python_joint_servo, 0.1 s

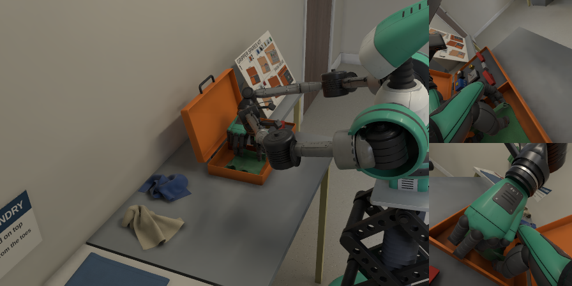R joints 72 28 -71 47 118 -72 -86, 592 -131 840, -1 18 -98, -1 98 18, 26, tips 15 26 125, 23 67 126, 6 67 125, -10 41 64, -22 40 57. L joints 80 0 -88 56 92 -61 -40, 509 -130 837, 0 17 -99, 1 99 17, 24, tips 15 -26 124, 23 -67 125, 6 -65 125, -10 -41 65, -22 -40 57. Torso joints 259. Base. Camera -53 1332 1838, 40 -76 -51, -90 -43 -6
right.servo_j([1.260, 0.490, -1.237, 0.813, 2.052, -1.258, -1.499])
right.gripper.move(0.026)
right.move_thumb(0.015, 0.026, 0.125)
right.move_index(0.023, 0.067, 0.126)
right.move_middle(0.006, 0.067, 0.125)
right.move_ring(-0.010, 0.041, 0.064)
right.move_little(-0.022, 0.040, 0.057)
left.servo_j([1.390, 0.008, -1.527, 0.980, 1.611, -1.061, -0.692])
left.gripper.move(0.024)
left.move_thumb(0.015, -0.026, 0.124)
left.move_index(0.023, -0.067, 0.125)
left.move_middle(0.006, -0.065, 0.125)
left.move_ring(-0.010, -0.041, 0.065)
left.move_little(-0.022, -0.040, 0.057)
torso.move(0.259)
base.move(0.000, 0.000, 0.000)

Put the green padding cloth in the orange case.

right.servo_j([1.260, 0.490, -1.236, 0.811, 2.053, -1.261, -1.501])
right.gripper.move(0.025)
right.move_thumb(0.015, 0.027, 0.125)
right.move_middle(0.006, 0.068, 0.125)
right.move_ring(-0.010, 0.041, 0.065)
right.move_little(-0.022, 0.040, 0.058)
left.servo_j([1.392, -0.001, -1.529, 0.972, 1.611, -1.065, -0.690])
left.gripper.move(0.029)
left.move_index(0.023, -0.067, 0.126)
left.move_middle(0.006, -0.074, 0.126)
left.move_little(-0.021, -0.040, 0.058)
